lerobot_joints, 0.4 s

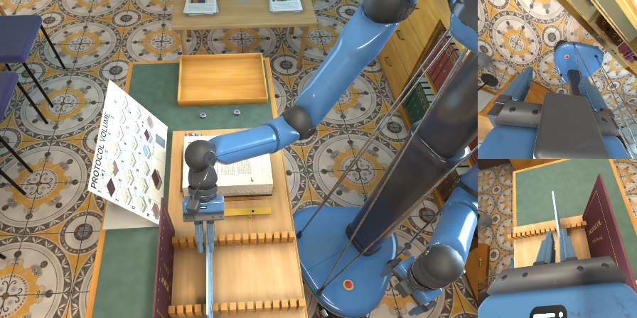R joints -6 29 83 37 -87 128, 662 -25 268, 30 63 -72, 90 -43 0, 15. L joints 19 -22 137 0 -115 -19, 269 281 167, 0 0 -100, 0 -100 0, 94. Torso joints 825. Base. Camera 743 282 1105, -27 -49 -83, -88 48 1
{"right_j1.pos": -5.7, "right_j2.pos": 29.3, "right_j3.pos": 83.2, "right_j4.pos": 36.6, "right_j5.pos": -86.7, "right_j6.pos": 127.5, "right_grip.pos": 15, "left_j1.pos": 19.2, "left_j2.pos": -22.3, "left_j3.pos": 137.3, "left_j4.pos": 0.1, "left_j5.pos": -115.0, "left_j6.pos": -19.1, "left_grip.pos": 100, "t1.pos": 825.0, "forward.pos": 0.0, "left.pos": 0.0, "turn_left.pos": 0.0}

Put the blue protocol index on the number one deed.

{"right_j1.pos": -6.9, "right_j2.pos": 29.9, "right_j3.pos": 79.0, "right_j4.pos": 32.0, "right_j5.pos": -86.5, "right_j6.pos": 126.8, "right_grip.pos": 15, "left_j1.pos": 19.1, "left_j2.pos": -22.3, "left_j3.pos": 137.3, "left_j4.pos": 0.1, "left_j5.pos": -115.0, "left_j6.pos": -19.1, "left_grip.pos": 100, "t1.pos": 825.0, "forward.pos": 0.0, "left.pos": -0.1, "turn_left.pos": 0.0}
